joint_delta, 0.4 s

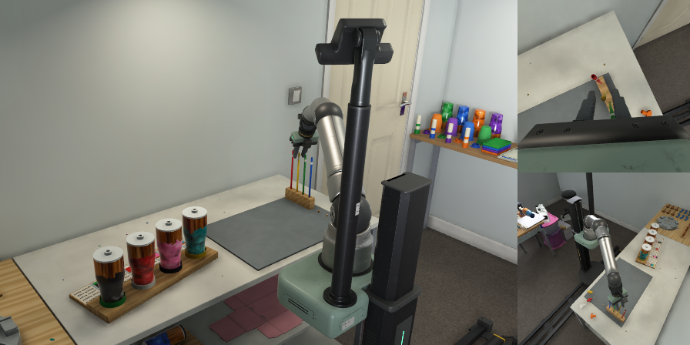R joints 34 55 -6 56 15 47 -24, 676 -434 233, 39 -14 -91, -34 -94 0, 28. Torso joints 587. Base. Camera -766 1060 986, 70 -61 -38, -65 -76 2

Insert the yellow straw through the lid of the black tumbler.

R500502500502500496499479
